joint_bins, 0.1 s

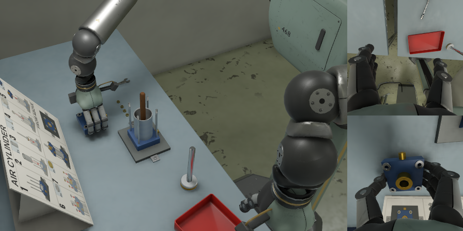R joints 95 29 -125 65 -61 17 39, 639 -298 32, -1 0 -100, -1 100 0, 72, tips 0 -47 145, 23 43 146, 0 43 146, -23 43 146. L joints -33 139 32 91 -77 39 -148, 537 401 340, 0 0 -100, 0 -100 0, 126, tips 0 76 145, 23 -74 147, 0 -74 147, -23 -74 147. Torso joints 815. Base. Camera 866 606 996, -35 -60 -72, -88 47 4

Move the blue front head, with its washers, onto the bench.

128 128 128 128 128 128 128 116 128 128 128 128 128 128 128 128 128 128 128 128 128 128 128 128 128 128 128 255 128 128 128 128 128 128 128 128 128 128 128 128 128 128 128 128
